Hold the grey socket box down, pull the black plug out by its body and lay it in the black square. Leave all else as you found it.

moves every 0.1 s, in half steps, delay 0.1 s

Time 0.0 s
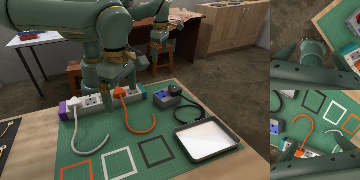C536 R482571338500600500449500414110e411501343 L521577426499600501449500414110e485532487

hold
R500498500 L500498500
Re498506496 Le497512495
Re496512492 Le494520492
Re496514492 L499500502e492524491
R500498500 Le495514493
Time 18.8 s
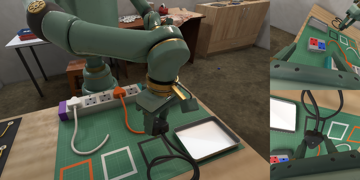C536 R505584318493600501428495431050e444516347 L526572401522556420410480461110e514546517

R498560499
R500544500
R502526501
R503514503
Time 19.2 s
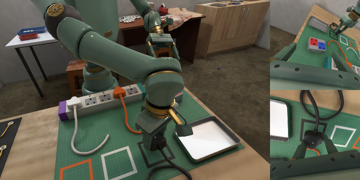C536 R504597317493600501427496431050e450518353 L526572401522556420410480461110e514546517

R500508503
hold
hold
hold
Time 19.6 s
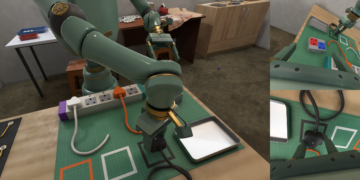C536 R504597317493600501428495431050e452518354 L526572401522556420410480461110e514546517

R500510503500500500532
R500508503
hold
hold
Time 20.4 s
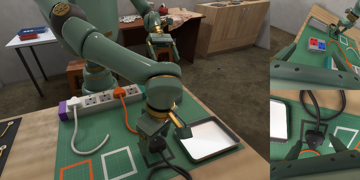C536 R504598317493600501428495431082e452518354 L526572401522556420410480461110e514546517

R499466502
R496442505
R489422509e445488454
R479412519e435482450
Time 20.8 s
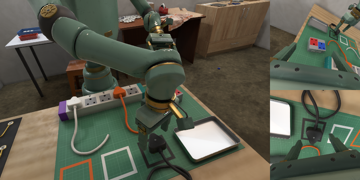C536 R504590317493600501428495431082e446518350 L526572401522556420410480461110e514546517

R470412527
R472430526
R479450522
R490476512
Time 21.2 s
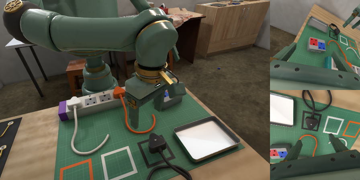C536 R499574322493600500428495431082e434515341 L526572401522556420410480461110e515546517

R496490505
hold
R500498500500500500500
R500500500
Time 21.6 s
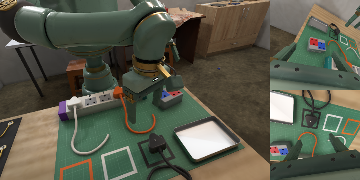C536 R498572323493600501428495431082e432514340 L526572401522556420410480461110e514546517

hold
hold
hold
hold
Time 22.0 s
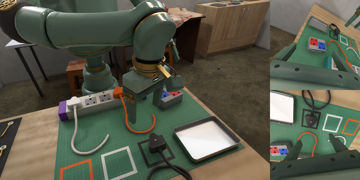C536 R498572323493600501428495431082e432514340 L526572401522556420410480461110e514546517

hold
hold
hold
hold
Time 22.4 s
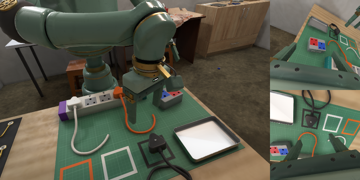C536 R498572323493600501428495431082e432514340 L526572401522556420410480461110e514546517

done
